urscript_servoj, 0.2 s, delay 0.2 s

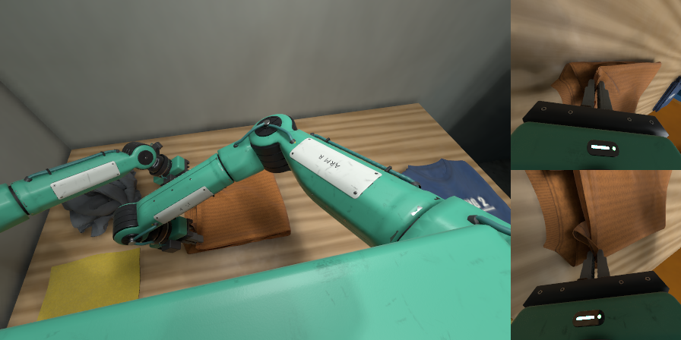R joints 71 -16 -113 80 -99 102 103, 371 112 850, 0 -53 -85, 0 -85 53, 6. L joints 62 41 -89 91 92 -50 -138, 574 114 848, -1 -53 -85, 0 -85 53, 7. Torso joints 729. Base. Head -12 54. Camera 127 -11 1509, 57 -12 -82, -20 -98 0
servoj([1.2353, -0.2765, -1.9684, 1.4049, -1.7359, 1.7769, 1.7915]) # right
rq_move(240) # right
servoj([1.0811, 0.7106, -1.5567, 1.5968, 1.6116, -0.8665, -2.4139]) # left
rq_move(240) # left
set_torso([0.729])
set_base([0.000, 0.000, 0.0000])
set_head([-0.2020, 0.9509])

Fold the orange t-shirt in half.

servoj([1.2059, -0.3166, -2.0014, 1.3278, -1.7444, 1.7820, 1.7704]) # right
rq_move(245) # right
servoj([1.0478, 0.7182, -1.5570, 1.5627, 1.6605, -0.8164, -2.4970]) # left
rq_move(241) # left
set_base([0.000, 0.000, 0.0002])
